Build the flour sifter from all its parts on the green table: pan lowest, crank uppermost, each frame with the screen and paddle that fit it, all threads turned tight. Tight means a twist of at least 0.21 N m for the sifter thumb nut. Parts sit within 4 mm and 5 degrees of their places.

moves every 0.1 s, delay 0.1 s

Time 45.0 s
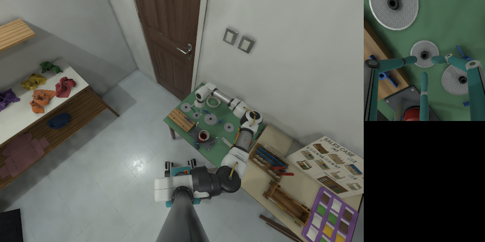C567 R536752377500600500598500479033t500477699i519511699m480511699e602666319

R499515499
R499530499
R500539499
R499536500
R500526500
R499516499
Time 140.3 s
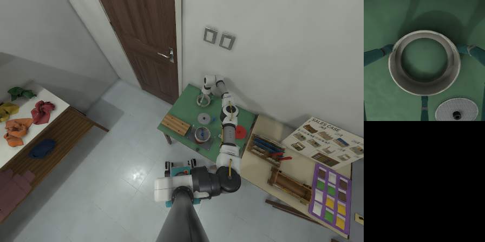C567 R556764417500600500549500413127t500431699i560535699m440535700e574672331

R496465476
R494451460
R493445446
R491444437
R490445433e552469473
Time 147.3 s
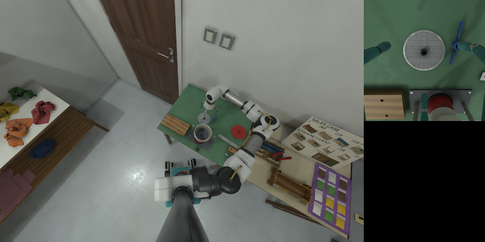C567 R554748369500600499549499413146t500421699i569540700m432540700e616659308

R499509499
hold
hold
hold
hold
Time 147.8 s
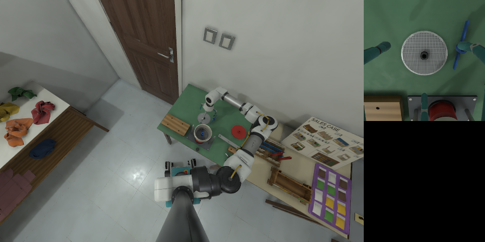C567 R554753369500600500549500413146t500421699i569540700m432540700e616661308

R499502499t500506500i496498500m504497500
R499506499t500511500i491495500m509495500
R499510499t500512500i490494500m510494500
R499513499t500512500i490494500m510494500
R500514499t500512500i490494500m510494500
R500515499t500512500i490494500m510494500
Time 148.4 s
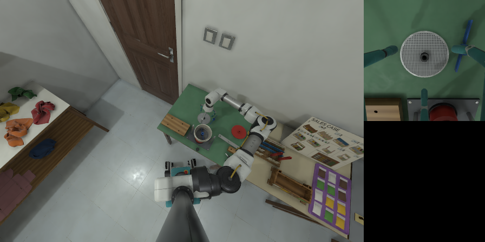C567 R554757369500600500549500413114t500438699i556532700m445532700e616662309

R500515499t500512500i490494500m510494500
R499514499t500512500i490494500m510494500
R499512499t500512500i490494500m510494500
R499510500t500512500i490494500m510494500
R499508499t500512500i490494500m511494500
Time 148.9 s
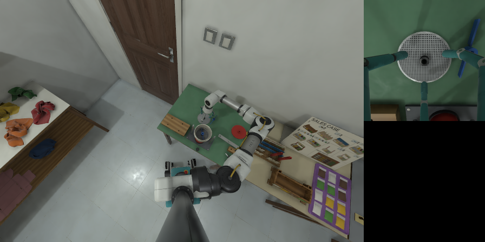C567 R554763369500600500549500413075t500458699i539522700m461522700e615665309

R499506499t500512500i489494500m511494500
R499505499t500512500i489494500m511494500
R499503499t500505500i489494500m511494500e499499501
R499503499t500505500i495497500m505497500
R499502499t500501500i499500500m501500500
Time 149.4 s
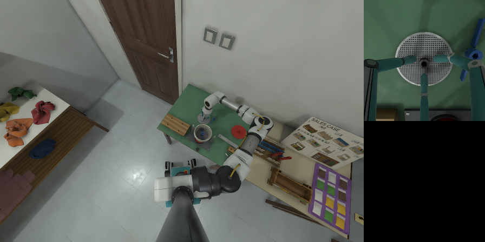C567 R554766369500600500549500413037t500475699i522513700m479512700e614666309

R499503499t500507499i493496498m507496498
R499504499t500501500i498499500m502499500
Rt500505499i494496499m506496499
Rt500498501i502501501m498501501
hold
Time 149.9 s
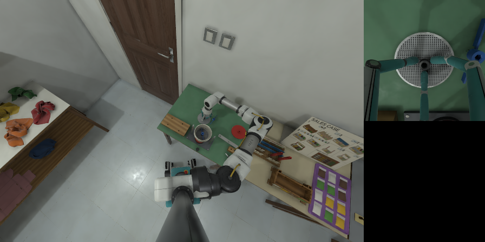C567 R554767369500600500549500413025t500481699i517510699m484509699e614666310

R500499499m496502501
Rt500498500
Rt500498500m497502500
Rt500505500i496498500m504498500
R499500499t500505500m504498500
Rt500505500
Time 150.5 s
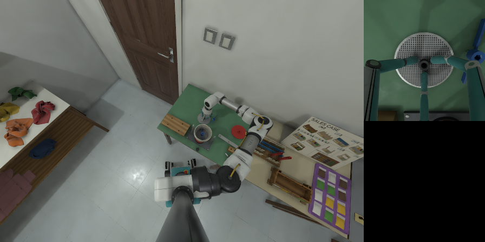C567 R554767369500600500549500413027t500481700i517510699m483510699e614666310

Rt500501500i499499500m501500500
Rt500514495i484491494m516491494
Rt500525490i470482486m530483486
R499489499t500527489i468481484m533481484
R499470499t500523491i471483486m529483486
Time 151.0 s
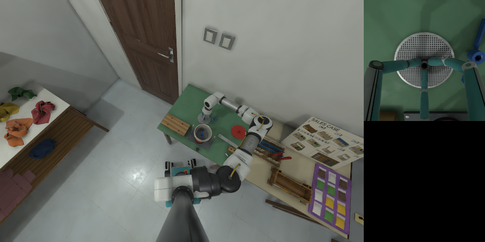C567 R554768369500600500549500413015t500487698i512507698m488507698e614666310

R499449499t500520492i473484487m526485487
R499432499t500518493i475485488m524487489
R499424497t500517494i477485489m523488490
R498420493
R496422484i477486490m523489490e508471492
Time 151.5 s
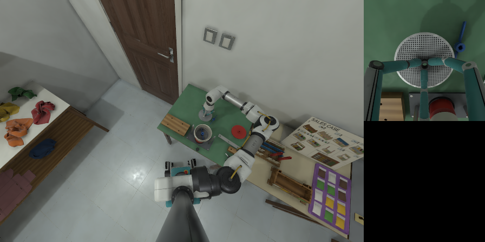C567 R554746369500600501549501413015t500487698i513508698m488507698e617659308

R493425473t500516494e510471489
R489432460
R486442447t500516495i477487490m521489491
R484450439
R483456433
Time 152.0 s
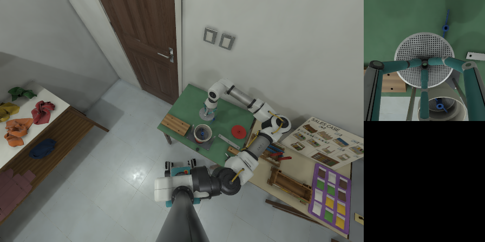C567 R550718356500600501549501413015t500487698i513508699m488507698e621648303

R482459431t500515495i478487490
R482462429t500514495i479488491m520490492
R482476432i480488491m519491492e508491489
R483499437t500513496e507497491
R487519451i480489492m518491493e505503493
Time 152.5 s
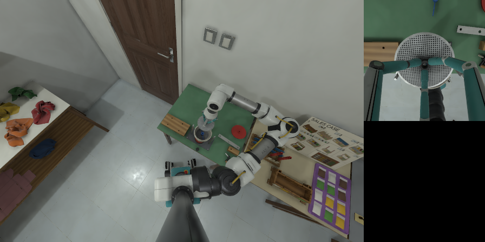C567 R544704329500600501549501413015t500487698i513507699m488507698e625644298

R492530469
R496528485
R498521494t500512496i480489492m517491493
R498512498
Ri481490492
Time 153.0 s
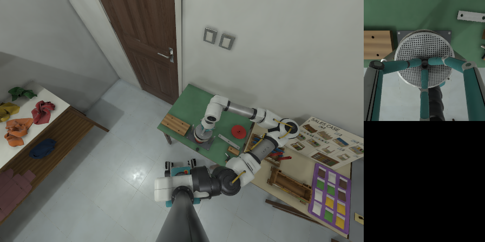C567 R541714319500600500549500413015t500487698i513507699m488508698e626646297

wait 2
Ri480489491
hold
R499500499
R498507499500500499500
R497516499500500498500
R497523499
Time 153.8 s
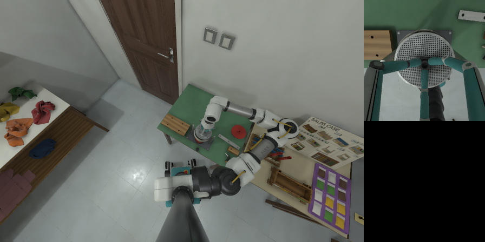C567 R541716319500600500549500413015t500487698i513507699m488507698e626646297

R498525499
R499522499
R499518498
R499512499
R499507499i479490491
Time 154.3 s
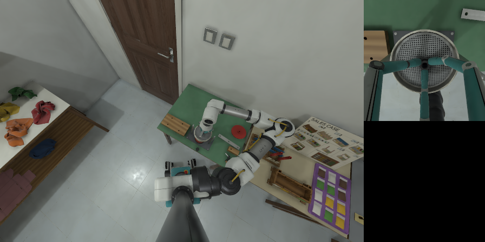C567 R541725319502600500549499413015t500487698i513507699m488507698e625650299

R499503499
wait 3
Rt500506498i490495496m509496497
R499498499t500499500i500500501m500500501
Ri501500500m499500500
R500495500t500499500i501501500m499500500
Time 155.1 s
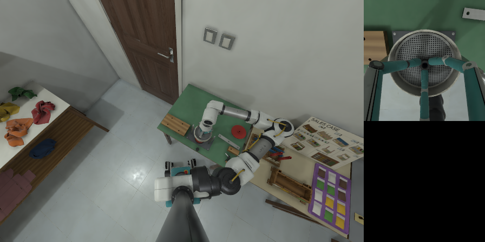C567 R541727319502600500549499413017t500486698i514508699m488508699e625651299

R502481503t500498500i501501499m498501499
R506465509500499499500t500498500i502501500
R518457523500496499500t500495500i503502500m496502500
R530461539500492500500t500495501i503502501m496502501
R541475552500488501500t500496501i503501501m496502501e516495477
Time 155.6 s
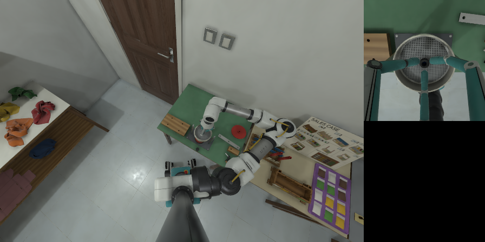C567 R543719322502600500550499413025t500482698i517510699m484509698e626648298

R546491558500485501500
R547510560500483500500t500499500
R545525558500483500500
R542539554501484500500i500501500
R539548549501486500500
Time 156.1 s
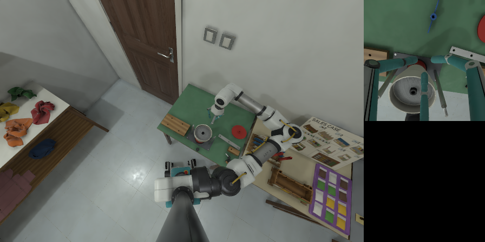C567 R560715344501600499566499425032t500478699i519511700m481511699e630648291

R535556544501488500500
R530560537501490500500e497516505
R520555526502493500500
R511544514502496500500
R504529505
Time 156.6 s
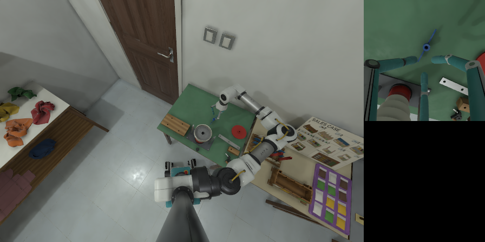C567 R574737362500600499577499436032t500478699i519512700m481511699e629654293

R501517501
R500508500
hold
hold
hold
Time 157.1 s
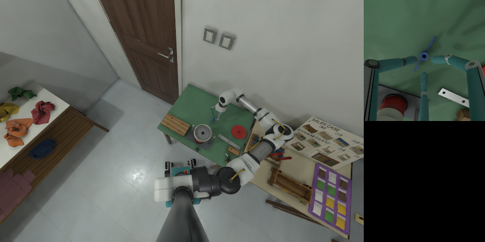C567 R575746364500600500578500438032t500478699i519512700m481511699e628657294

hold
R499514499
R499530499
R499539499
R499536499500499500500
R499526499
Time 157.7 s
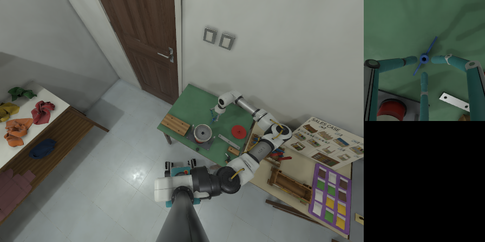C567 R575753364500600500578500437032t500478699i519512700m481511699e628660295

R499516499
R499507499
hold
hold
hold
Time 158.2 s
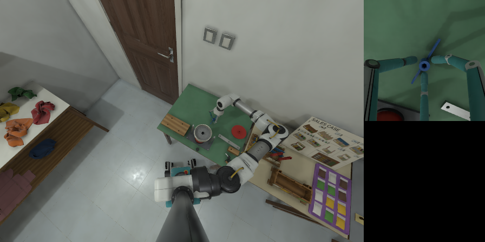C567 R575761364500600500579500438032t500478699i519512700m481511699e627662296

Rt500502500i497498499m501499500
R499499499t500504500i495497499m503498500
Rt500504500i496497500
Rt500504500i497498500m503498500
Rt500504500i497498500m503498500
Ri498499500m503498500
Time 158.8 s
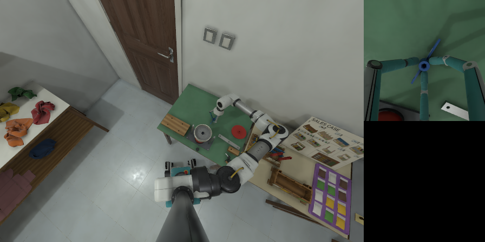C567 R575761364500600500579500438023t500482699i515508699m484509699e627662296

Rt500504498i494496498m506497498
Rt500515494i480488491m519489492
R499496498t500524490i469482484m530482485
R496480495500498500500t500522491i471484486m529483486
R493461490500495500500t500522492i471483486m530482486
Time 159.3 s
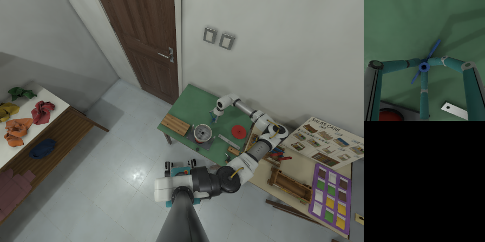C567 R575761364500600500579500438016t500486698i512507698m486508698e627662295

R487442484500491500500t500522491i470483485m531481484
R482432477500488499500t500523491i470482485m532481484e509478488
R479428473500485499500e508477489
R478426471500483499500e506477491
R477427469499482500500e505480492
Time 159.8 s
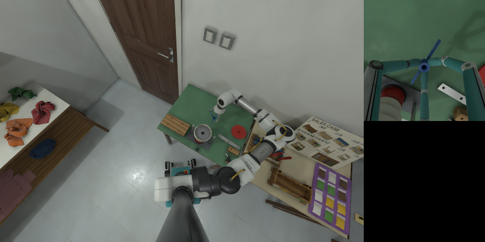C567 R571741358500600501586500448016t500487697i511507698m486509698e630656292

R476428468499482500500e502480495
R473431465499480500500
R469435460499478500500
R464447453499474500500
R459462447499473499500
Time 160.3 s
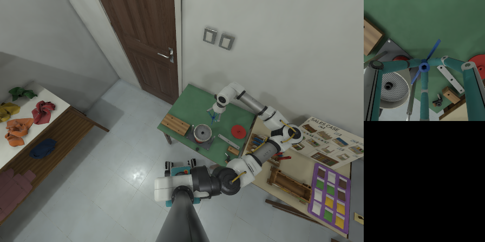C567 R561713346500600501596500473016t500487697i511507698m487509698e630648291

R456485442499475499500t500522492i469483485m531480484
R456504443499480500500e492496512
R464517452499486500500
R474520466499491500500
R486516481
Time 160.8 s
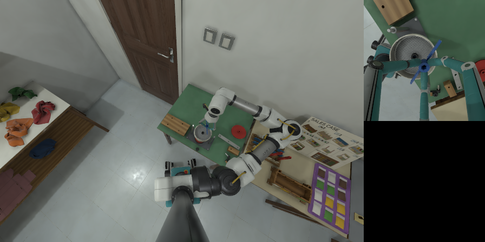C567 R545706324501600501600499504016t500487698i511507698m486508698e627644296

R493512491
R497507496t500522492i471483485
hold
R499500499500500501500
R499499499
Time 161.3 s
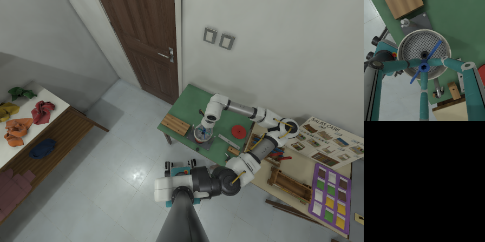C567 R541711319501600500600499509016t500487698i511507698m486508698e626645297

hold
hold
R498507500497497498500
R497515502495495496500
R497524502495495496500
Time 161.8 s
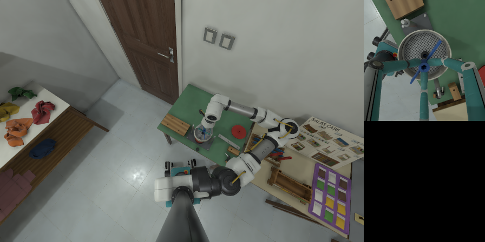C567 R541712319500600500600500509016t500487698i511507698m486508698e626645297

R498526502
R499523499
R499518498t500521493m532482484
R499512499
R499508499
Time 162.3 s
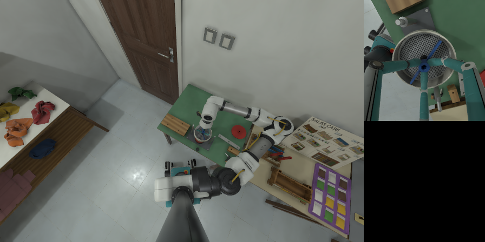C567 R541721320504600495599497513016t500486698i511507698m486508698e624649301

R499504499i472484486
Rt500520492m530483485
Rt500520493i473485487m529483486
hold
Rm530483485
hold
Rt500510497i486492495m516491494
R499499499t500500499i499500500m500500501
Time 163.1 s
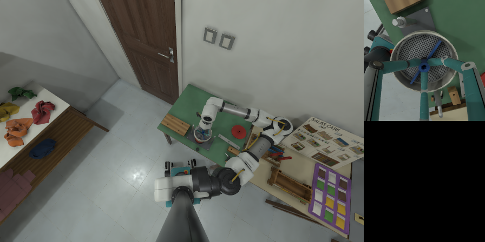C567 R541723320504600495599497513017t500486698i511507698m486508699e624650301

Rt500499500i501500500m499500500
R499498499t500499500i501501500m499501500
R500488500t500498500i501501499m499501499
R501470503t500498500i502501500m498501500
R507456516t500491500i509505500m493504500e504482493
R515452535501499500500t500485501i514507501m488507501
R524461553501498501500t500482501i517509501m485509500
